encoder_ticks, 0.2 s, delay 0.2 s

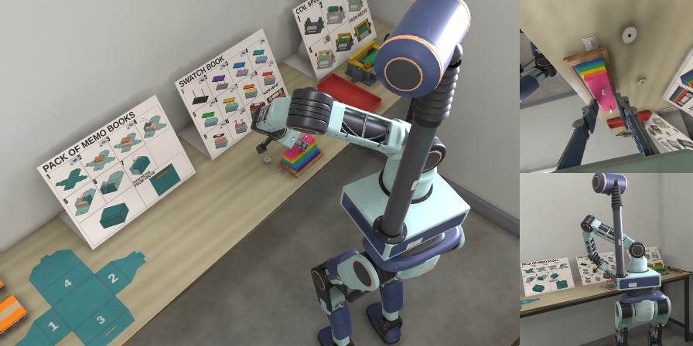R joints -82 55 -50 117 5 38 107, 410 122 84, 22 -58 -78, 94 35 0, 39. Torso joints 384. Base. Camera -588 758 1292, 59 -29 -76, -45 -89 -1
1113,2670,1481,3375,2105,2477,3267,39,384,0,0,2048

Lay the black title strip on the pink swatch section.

1113,2658,1475,3385,2102,2470,3262,43,384,0,0,2048
